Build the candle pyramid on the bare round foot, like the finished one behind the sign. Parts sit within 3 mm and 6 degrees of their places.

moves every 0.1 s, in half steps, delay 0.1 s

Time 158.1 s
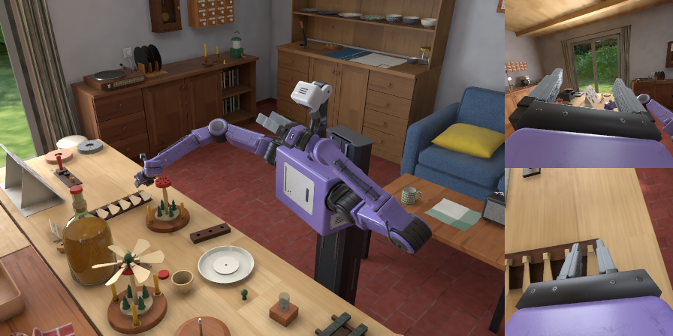C528 R362763697451570551572500569029e462693695 L510623560419466547540527588094e612687492

R479542518
R482540517
R487530514
R493516508
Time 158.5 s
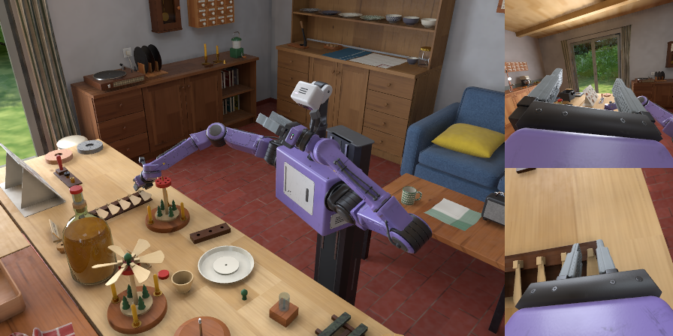C528 R359769700451570552572500569029e460698692 L510623560419466547540527588094e612687492

hold
hold
hold
R500500500500500500478
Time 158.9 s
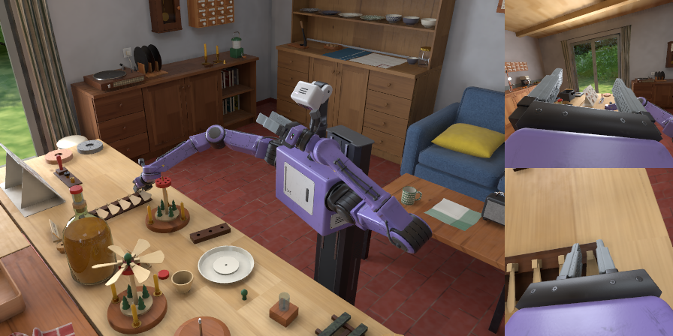C528 R358771700451570551572500569029e460698692 L510623560419466547540527588094e612687492

hold
hold
hold
hold
hold
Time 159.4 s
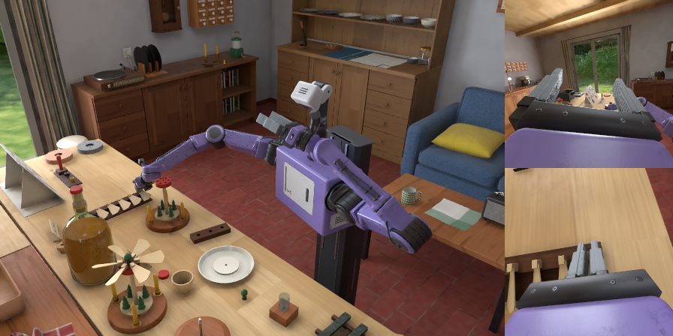C528 R358771700451570551572500569011e460698692 L510623560419466547540527588094e612687492

R500482500
R501462496
R508432484500496500500
R518410466500492500500
R528394448500488500500
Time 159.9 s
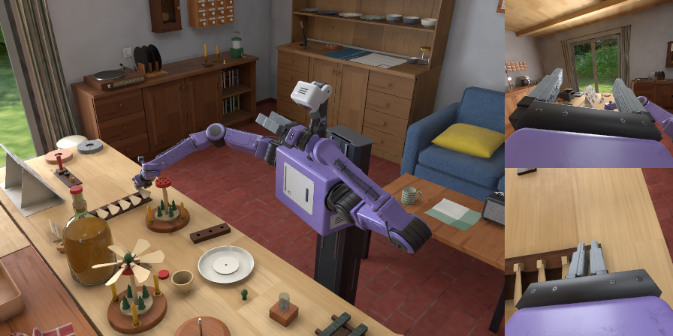C528 R359764699450570551571500570011e462693695 L510623560419466547540527588094e612687492

R536388438501484498500
R538386431501482498500
R541386427501482498500
R542386426500482500500
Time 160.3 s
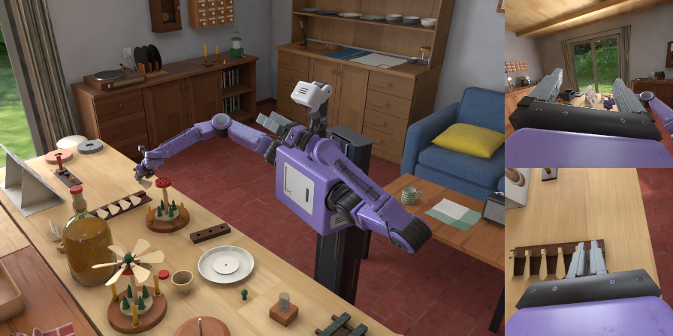C528 R364745688446570546564500576011e467684701 L510623560419466547540527588094e612687492

R543386424500482500500
R543388422501482498500
R544388420501480498500
R547392417501478498500
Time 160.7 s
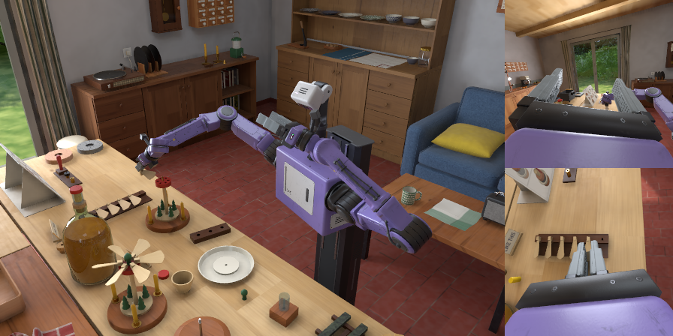C528 R372726675441570540556500583011e472676702 L510623560419466547540527588094e612687492

R552398414500478500500
R558404410500478500500
R562412405500476500500
R567420402501474498500
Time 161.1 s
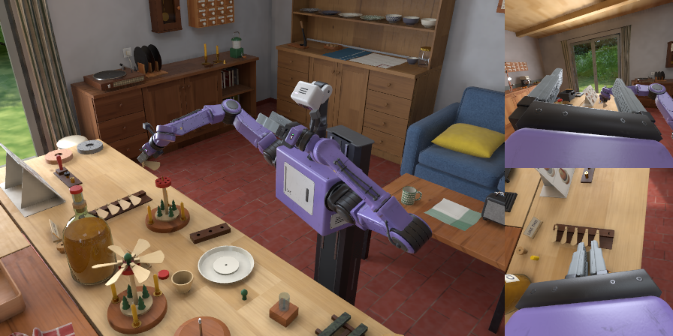C528 R380709661436570532545500590011e476669701 L510623560419466547540527588094e612687492

R572426400501472498500
R577436397501472498500
R580446394501470498500
R583454391500470500500
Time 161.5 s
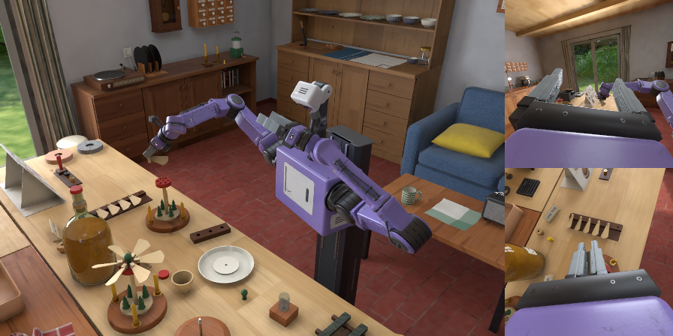C528 R393696643432570522529499596011e479663699 L510623560419466547540527588094e612687492

R587464392498468499500
R590472391499468497500e500486481
R592480392499468497500
R594490390501468498500
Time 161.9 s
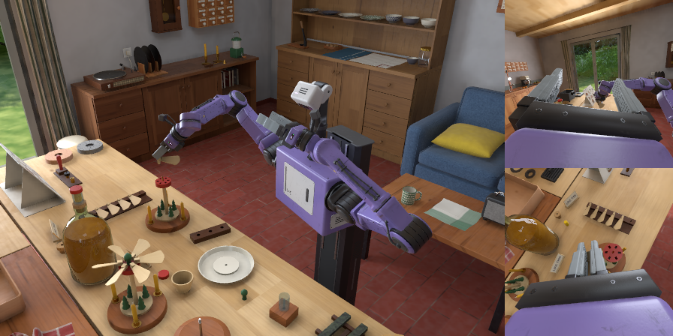C528 R407690625430571509511499599011e480659695 L510623560419466547540527588094e612687492

R596496391498468499500
R599502390498468499500
R600504392499468497500
R601508395499466497500
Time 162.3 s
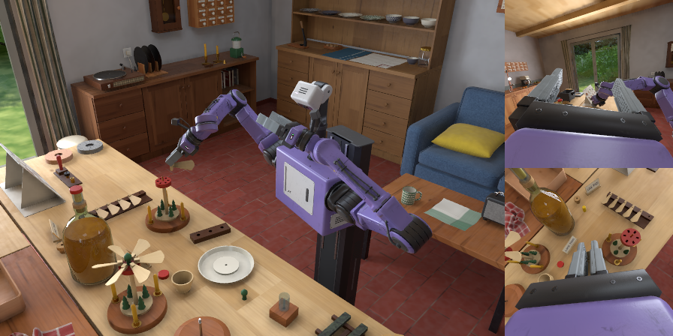C528 R424689606430571496493499600011e480656689 L510623560419466547540527588094e612687492

R603510395499466497500
R606512399499466497500
R608514399498468499500
R607516401498468499500
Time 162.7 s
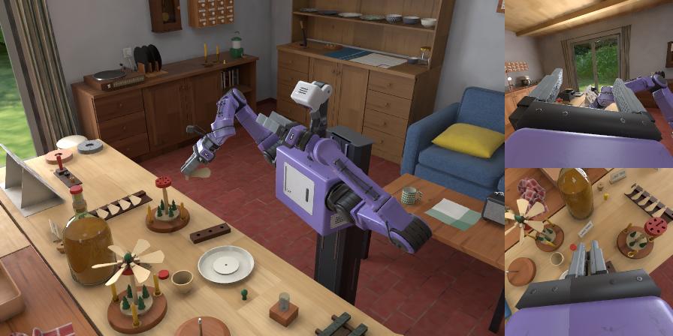C528 R441691589432572483474499597011e480653681 L510623560419466547540527588094e612687492

R609518402499468497500
R611522404501466498500
R612522405501466498500
R614524408499468497500
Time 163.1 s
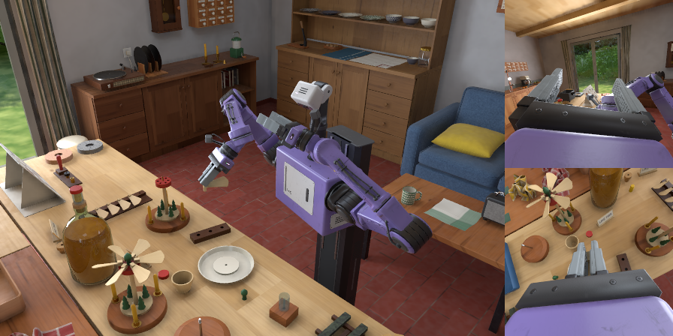C528 R460694572437572471457499590011e481650670 L510623560419466547540527588094e612687492

R614526408499468497500
R615528410499468497500
R614528412499468497500
R610528417498470499500
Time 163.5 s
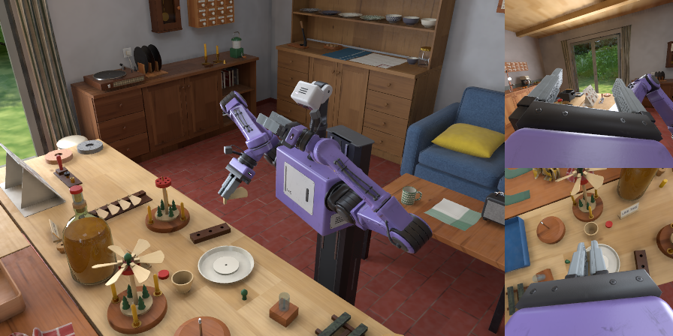C528 R479698557444572460441499581011e482649656 L510623560419466547540527588094e612687492

R602526425498472499500
R581522441498478499500
R558516459499484497500
R533508477
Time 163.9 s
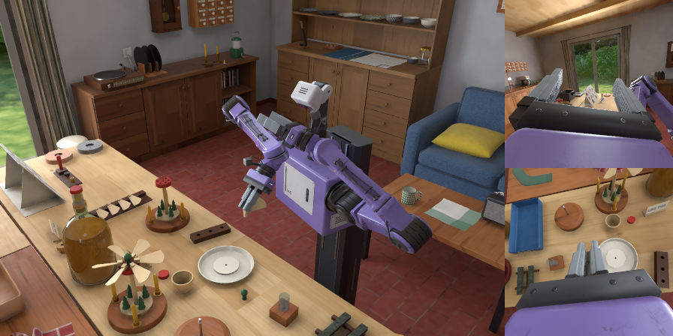C528 R495702545450572452430499571011e485650645 L510623559419466547540527588094e612687492

hold
R503500497498498499500
hold
hold
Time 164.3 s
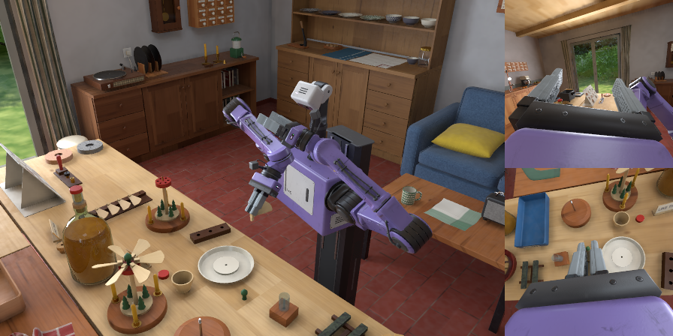C528 R498703543452572450428500569011e485650644 L510623560419466547540527588094e612687492

hold
B500500501
B500500505
B500500512
B500500519
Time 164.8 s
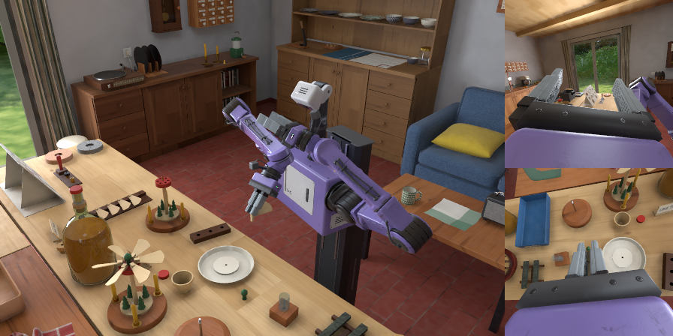C528 R498703542453572449427500568011e485650643 L511623559418466547539527588094e614687493

R500500500 B500500525
B500500531
R500500500 B500500537
B500500543
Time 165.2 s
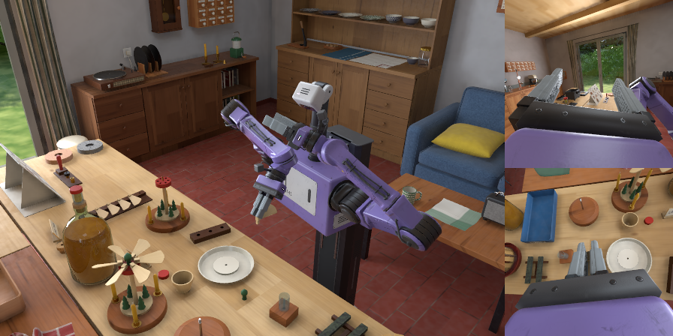C528 R505703537457572446422500562011e483650635 L516623554415466540532527591094e625687497

R503500499 L503500499 B500500548
B500500553
B500500558
B500500563
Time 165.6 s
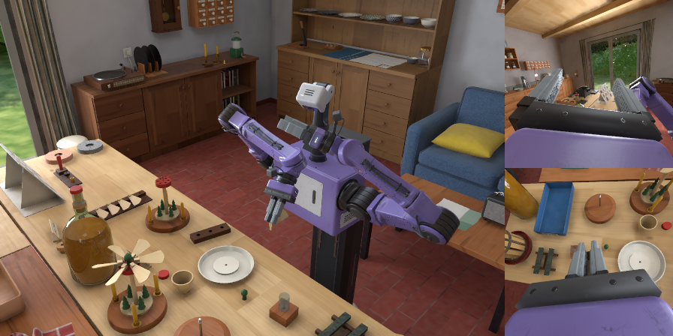C528 R518703527465572440413500550011e482650621 L526623547410466527518527595094e643687506

B500500567
B500500571
B500500575
B500500578
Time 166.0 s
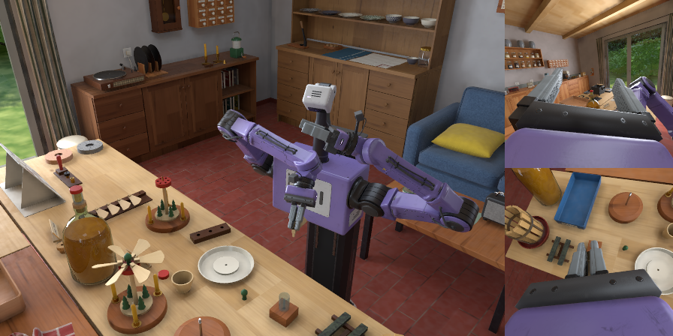C528 R537703518478572434405500532011e484650602 L542623539406466509499527596094e665687524

B500500580
B500500583
B500500585
B500500586
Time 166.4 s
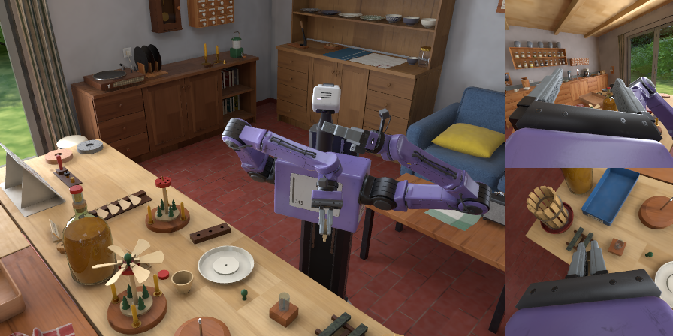C528 R563703513494572431400500508011e491650581 L562623534407466486476527593094e686687549

R502500501 B500500587
B500500588
B500500588
B500500588
